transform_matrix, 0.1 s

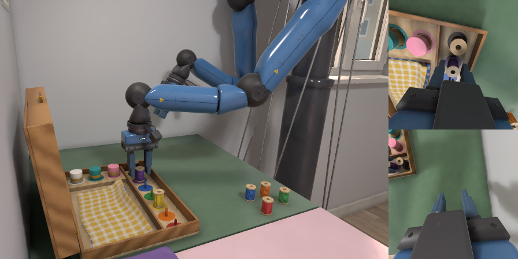R 409 -209 147, 46 0 -89, 0 -100 0, 38. L 565 23 38, 0 0 -100, -100 0 0, 37. Base. Camera 814 795 410, -46 -84 -29, -88 47 5
right matrix: 0.890 -0.002 0.457 0.409 -0.002 -1.000 0.000 -0.209 0.457 -0.001 -0.890 0.147; gripper: 0.038
left matrix: -0.001 -1.000 -0.001 0.565 -1.000 0.001 -0.002 0.023 0.002 0.001 -1.000 0.038; gripper: 0.037
base: 0.000 0.000 0.000

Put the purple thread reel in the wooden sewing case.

right matrix: 0.890 -0.002 0.457 0.410 -0.002 -1.000 0.000 -0.209 0.457 -0.001 -0.890 0.147
left matrix: -0.001 -1.000 -0.002 0.565 -1.000 0.001 -0.003 0.023 0.003 0.002 -1.000 0.038
